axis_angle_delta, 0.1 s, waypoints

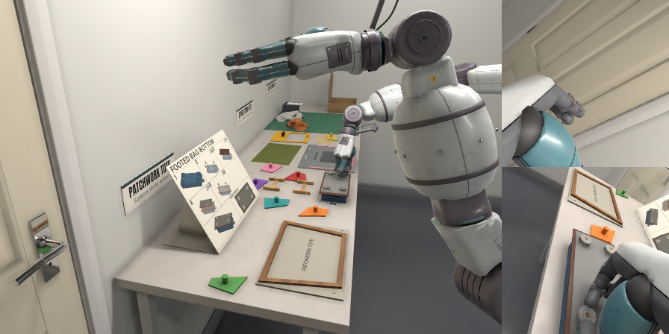R 691 -438 48, -2 -2 -100, 33 95 -2, 8, tips 24 37 133, 27 76 135, 9 55 79. L 838 366 588, 89 -45 -9, -43 -88 19, 119, tips 21 14 152, 30 -130 154, 6 -130 154. Base. Camera 672 1017 636, 26 -89 -36, -96 -28 -1

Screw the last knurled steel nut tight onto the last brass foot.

right position: 0.0 -0.2 -0.1; rotation: 0.03 -0.04 -1.00 24.3; gripper: 0.0; thumb: 0.1 0.6 -0.2; index: 0.1 -0.7 -0.3; middle: 0.0 -0.1 0.1
left position: 0.1 0.0 -0.1; rotation: 0.15 0.66 0.74 0.1; thumb: 0.0 0.0 0.0; index: 0.0 0.0 0.0; middle: 0.0 0.0 0.0
base: 0.0 0.1 0.0
